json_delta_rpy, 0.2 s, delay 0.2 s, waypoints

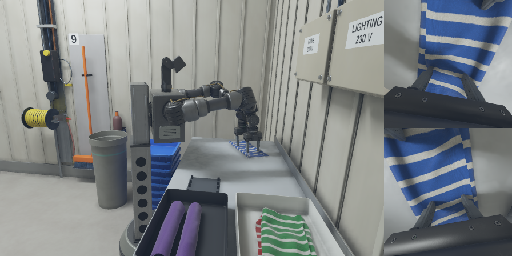R 603 -82 19, 8 1 -100, 100 0 8, 62. L 596 59 19, 7 0 -100, -100 0 -7, 69. Base. Camera -124 -1482 558, 21 94 -25, 98 -22 1

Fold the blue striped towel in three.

{"right": {"position": {"x": 6.1, "y": -0.6, "z": 0.1}, "rotation": {"roll": 0.0, "pitch": -0.2, "yaw": 0.0}, "grip": 0.78}, "left": {"position": {"x": 7.2, "y": -0.4, "z": 0.2}, "rotation": {"roll": 0.0, "pitch": -0.2, "yaw": 0.0}, "grip": 0.78}}
